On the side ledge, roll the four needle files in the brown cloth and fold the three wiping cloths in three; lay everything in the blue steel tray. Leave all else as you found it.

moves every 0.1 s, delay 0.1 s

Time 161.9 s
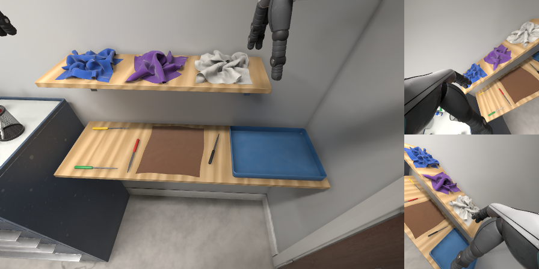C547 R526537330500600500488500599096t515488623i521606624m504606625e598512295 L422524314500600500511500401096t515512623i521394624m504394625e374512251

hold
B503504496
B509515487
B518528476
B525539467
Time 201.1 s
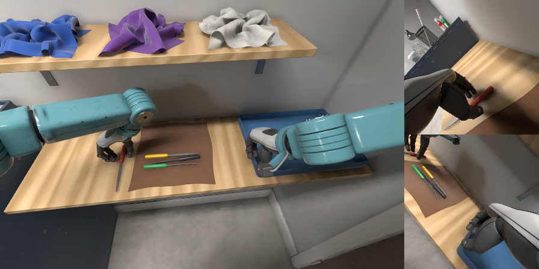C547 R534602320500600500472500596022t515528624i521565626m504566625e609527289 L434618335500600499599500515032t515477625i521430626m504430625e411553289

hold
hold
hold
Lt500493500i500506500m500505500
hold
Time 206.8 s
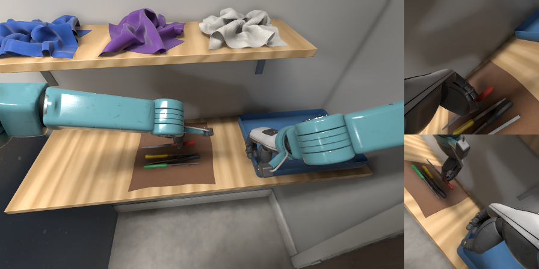C547 R534602320500600500472500596022t515528624i521565626m504566625e609527289 L480611343500600500516500401007t515465624i521443625m504442625e419539293

hold
hold
L501503499500502500500
L502507498500503500500
L502510498500503500500
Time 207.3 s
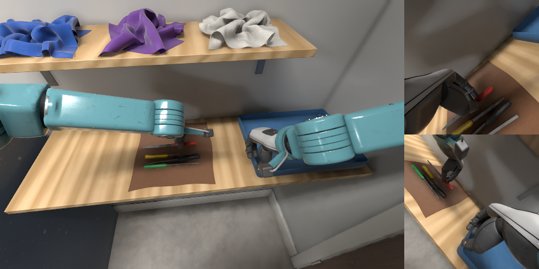C547 R534602320500600500472500596022t515528624i521565626m504566625e609527289 L481612342500600500513500401007t515465624i521443625m504442625e419539293

L503511498500504500500e502503501
L503510498500504500500
L502507499i499512496
L501504499500501500500
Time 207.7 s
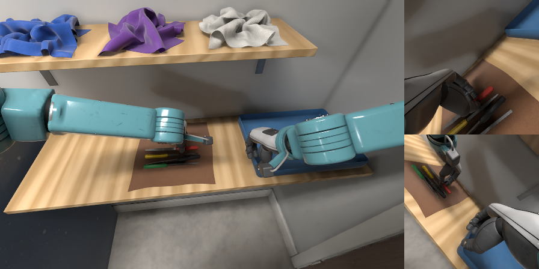C547 R534602319500600500472500596022t515528624i521565626m504566625e609527289 L482616341500600499509500400007t515465624i521443625m504442625e419541293

hold
hold
hold
Lt501492498i500506498m500503499
Lt501500500i501500500m500501500
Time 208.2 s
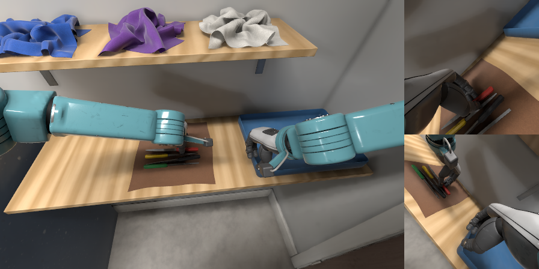C547 R534602320500600500472500596022t515528624i521565626m504566625e609527289 L482616341500600500508500400007t514465624i521443626m504442625e419541294

Lt500501500i500499500m500499500
Lt500501500i500498500m500498500
Lt500501500i499498500m500497500
Lt500502500i499497500m500497500
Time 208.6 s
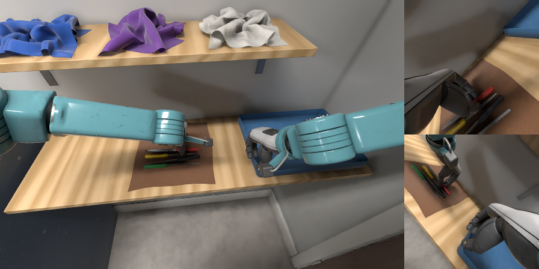C547 R534602320500600500472500596022t515528624i521565626m504566625e609527289 L482616341500600500508500400011t514467625i521442626m504441625e419541294

Lt500506500i500492500m500493500
hold
hold
Lt501501500
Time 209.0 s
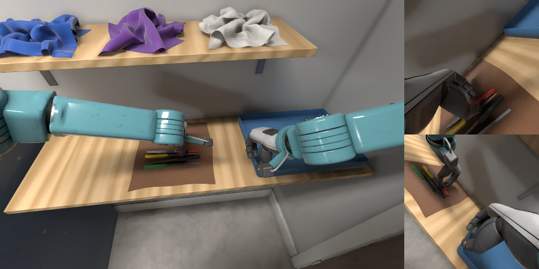C547 R534602320500600500472500596022t515528624i521565626m504566625e609527289 L482616341500600500508500400022t514472625i521435626m504435625e419541294

hold
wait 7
L500495500
L500490500
L500486501
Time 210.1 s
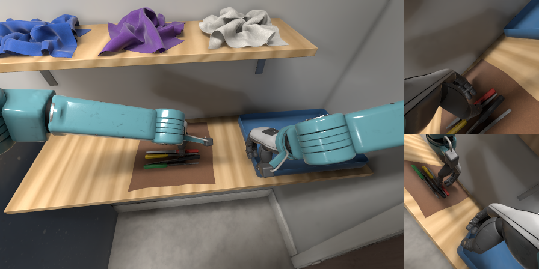C547 R534602320500600500472500596022t515528624i521565626m504566625e609527289 L482615341500600500508500400025t515473625i521433626m504433625e419541293

L499486500
R497501500500501500500 L496490496
R494502500500502500500 L490494492500499500500
R487503500500503500500 L478497484e477493492
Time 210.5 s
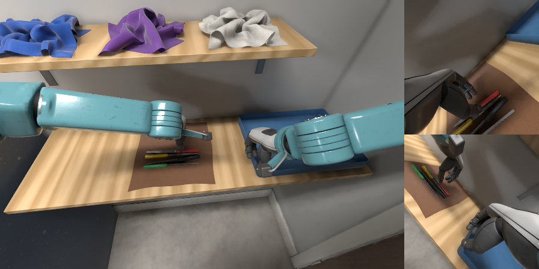C547 R533602320500600500472500596022t515528624i521565626m504566625e609527290 L482610341500600500508500400025t515473625i521433626m504433625e418538293

R481505500500504500500 L468498476500499500500e469492488
R476506500500504500500 L463498470500498500500e463494484
R473507500500504500500 L462499470e463496481
R473508500500504500500 L467500473499499500500e467497481
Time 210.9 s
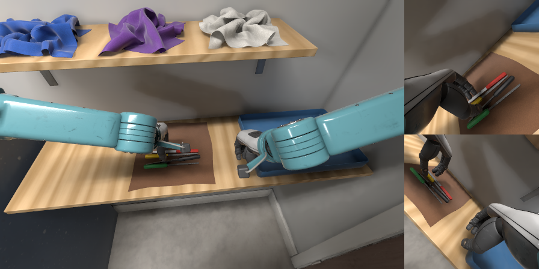C547 R526604320500600500477500597022t515528624i521565626m504566625e600528297 L470609332500600500510500401025t515473625i521433626m504433625e406536288

R475509499500504500500 L473502477499499500500e473499483
R476511499500504500500 L477504480e479501485
R475512500500503500500 L479506482
R473514500500503500500 L481509483
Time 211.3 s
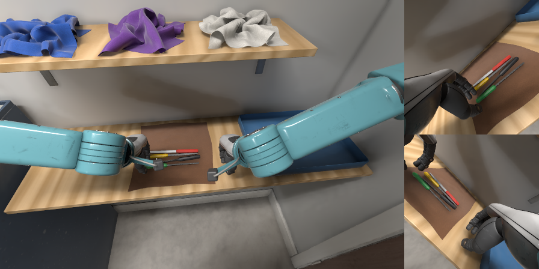C547 R514609319500600500484501599022t515528624i521565626m504566625e587531304 L456610320500600500511500401025t515473625i521433626m504433625e393535281

R473514500501504500500 L484511484
R478512500501503500500 L488510488
R485508500500502500500 L492507492
R493504500
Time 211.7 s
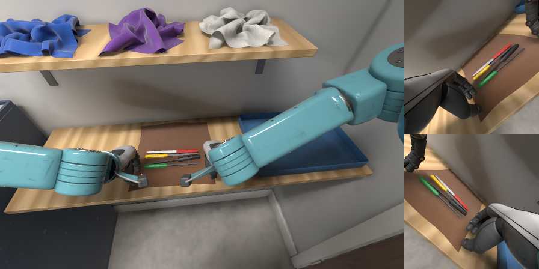C547 R504614319501600500488500599022t515528624i521565626m504566625e574537309 L450614315500600500511500401025t515473625i521433626m504433625e387538275

L499501499
hold
R500500500
Rt500497500i500503500m500503500 Lt500502500i500499500m500498500
R500502500t500494500i500506500m500506500 L500502501t500505500i500495500m500495500
R500504500501500500500 L500503501501500500500
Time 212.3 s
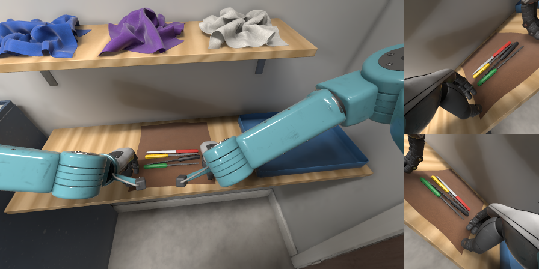C547 R503615319501600500489500599023t515528624i521566626m504566625e572538309 L450615314500600500511500401025t515473625i521433626m504433625e386538275

R500505500 L500505500t500504500
R500506500501500500500 L500506500501500500500
R500507501 L500507501
R500507501501500501500 L500507501501500500500
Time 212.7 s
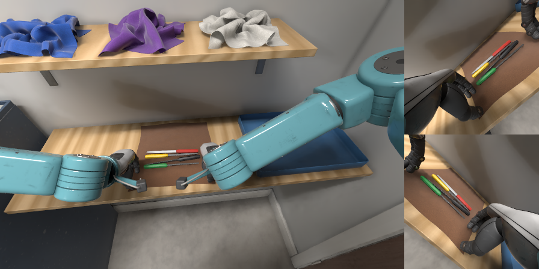C547 R503616319501600501489500599034t515523624i521571626m504571625e571539309 L450616314500600500512500401034t515478625i521428626m504429625e386540275

R500505500501500501500 L500505500
R500504500501500500500 L500503500501500500500
L500502500
hold
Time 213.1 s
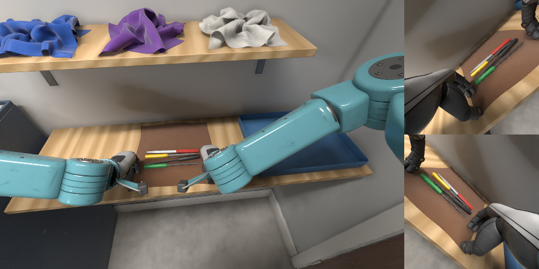C547 R503619320500600502489498599034t514522624i521571626m504572625e571541309 L450619314500600502512502401035t515478624i521428626m504428625e386542275

Rt501499500
hold
Rt501503500i500497500m500497500 Lt500496500i500505500m501503500
Rt501504500i500494500m500495500 Lt500494500i500507500m501505500
Rm500495500 Li500507500m500505500
Rt500504500i500494500m500495500 Lt500495500i500507500m500505500
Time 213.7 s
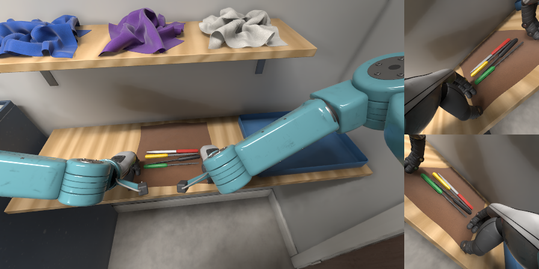C547 R503619320500600502488498599028t515524624i521567626m504568625e571541309 L450619315500600502511502401028t515475625i521433626m504432625e386542275

Rt500503500i500494500m500495500 Lt500495500i500507500m500505500
Rt500503500i500494500m500495500 Lt500495500i500507500m500505500
Rt500504500i500494500m500495500 Lt500494500i500508499m500505500
Rt500504500i500494500m500495500 Lt500494500i500508499m500505500
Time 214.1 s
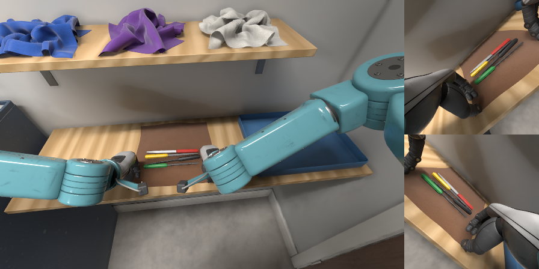C547 R503619320500600502489498599019t515527624i521561626m504562625e571541309 L450619314500600502511502401017t515472625i521441626m504438626e386542275

Rt500504500i500494500m500495500 Lt501493500i500507500m500505500
Rt500504500i500493500m500495500 Lt501493500i500505500m500506500
Rt500505500i500493499m500494500 Lt501492499i500506499m500506500
Rt500505500i500492499m500494500 Lt500492499i500506498m500506500
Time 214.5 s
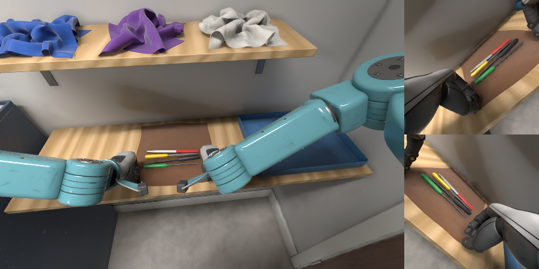C547 R503619320500600502489498599009t515531624i521554626m504556626e571541309 L450619314500600502511502401005t515466625i521448626m504444626e386542275

Rt500505500i500493498m500494500 Lt500492499m500506500
Rt500505500m500494500 Lt500493499m500506499
Rt500506500m500494500 Lt500492499m500506499
Rt500507500 Lt500491499
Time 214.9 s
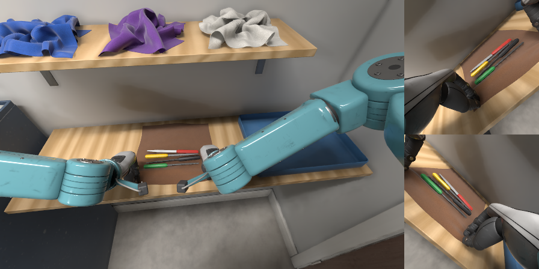C547 R503619320500600502489498599000t515534625i521547625m504550626e571541309 L450619314500600502511502401000t515462625i521451625m504450626e386542275

Rt501509497i500496498m501497498 Lm500502500
Rt502519493i499490496m501493496 Lt501491498m500501499
Rt503528488i498485492m501491494 Lt502483493i498510496m500505497
Rt504528488m501490495 Lt503474488i498516493m501508496
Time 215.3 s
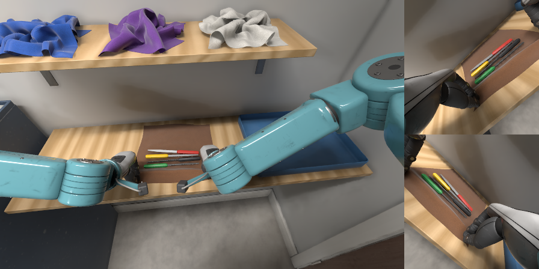C547 R503619320500600502489498599000t515537625i521543623m504547626e571541309 L450619314500600502511502401000t515460626i522450625m504453625e386542275

Lt503472486i498519491m501509495
Ri498487493 Lm501507496
hold
Li499520491
Lt503475488
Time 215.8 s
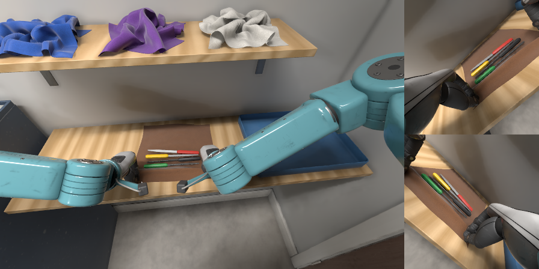C547 R503619320500600502489498599000t513540624i521544623m502546625e571541309 L450619315500600502512502401000t515456624i520449626m505455624e386542275

hold
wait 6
R501499501 L500498500
R500496501 L500496501e501494501
R500493502 L500493502
